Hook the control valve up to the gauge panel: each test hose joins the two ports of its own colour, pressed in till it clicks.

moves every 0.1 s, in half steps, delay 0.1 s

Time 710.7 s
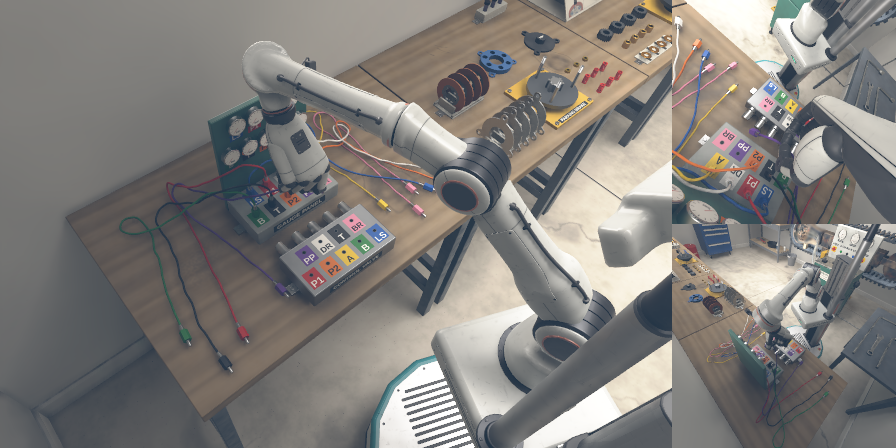C555 R486726434478595522568531433000t525563654i526580657m509564589r485561580l469559572e561660383

hold
hold
hold
hold
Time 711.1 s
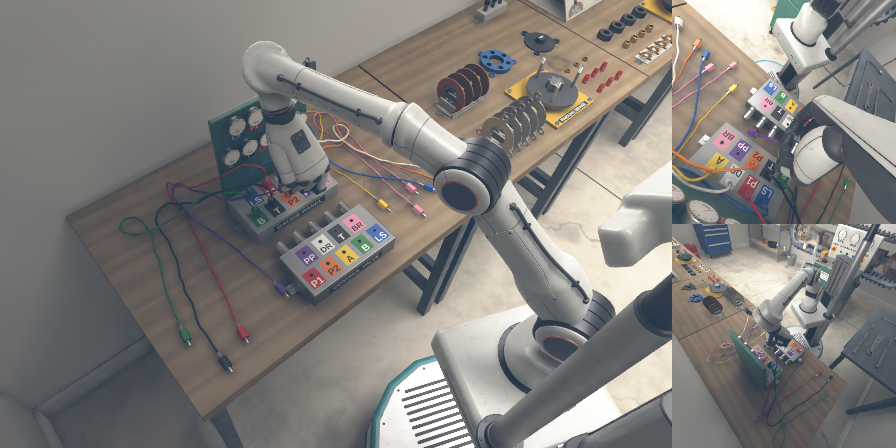C555 R486726434478595522568531433000t525563654i526580657m509564589r485561580l469559572e561660383

hold
hold
hold
hold
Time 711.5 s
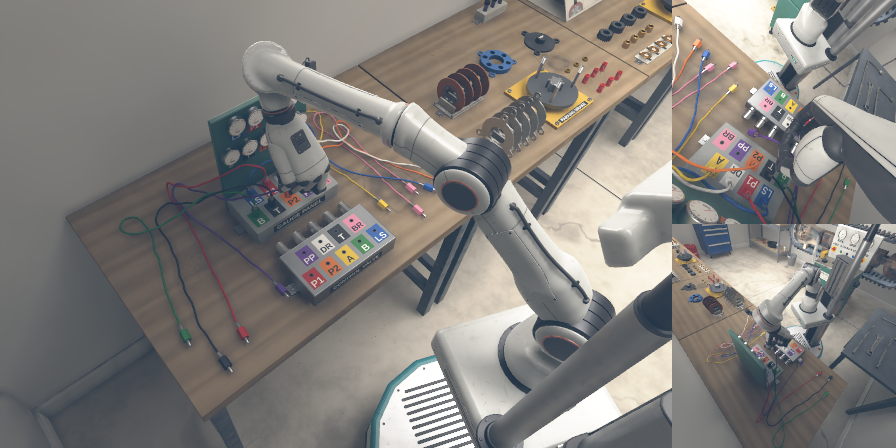C555 R486726434478595522568531433000t525563654i526580657m509564589r485561580l469559572e561660383

hold
hold
R499496494498506501500
R493496485497512499500
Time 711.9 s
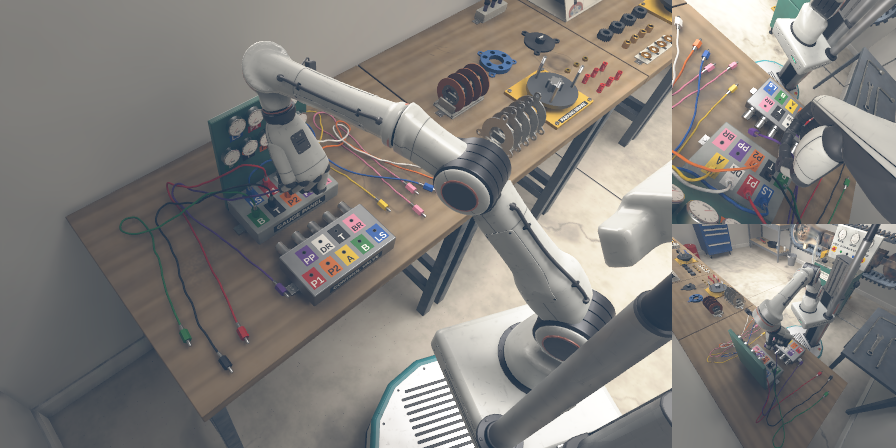C555 R486726434478595522568531433000t525563654i526580657m509564589r485561580l469559572e561660383

R486494474496524500500
R476494461492538503500
R470490453490548504500
R465490449488554503500
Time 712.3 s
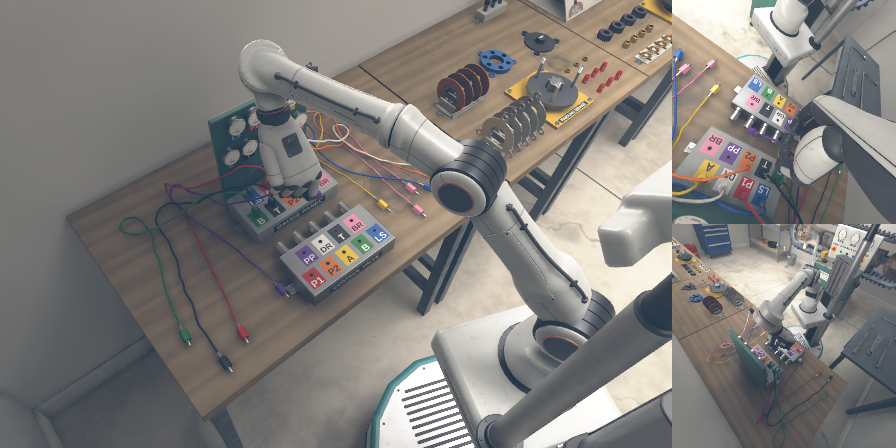C555 R483725428481596522554529421000t525563654i526580657m509564589r485561580l469559572e560661383

R463490445486556504500
R463492445486556504500
R465494444487554506500
R464500442487554506500
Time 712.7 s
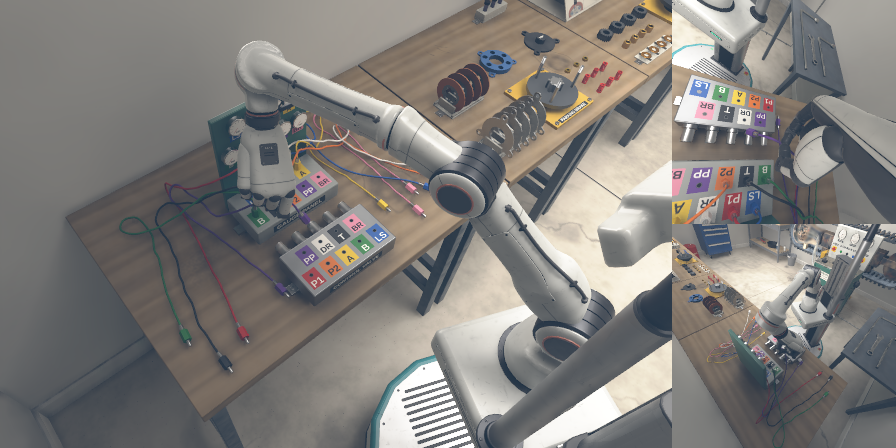C555 R475723417489597520516521404000t525563654i526580657m509564589r485561580l469559572e560661382

R466506441487556506500
R466514441487556506500
R466518441488556507500
R466522441488554507500
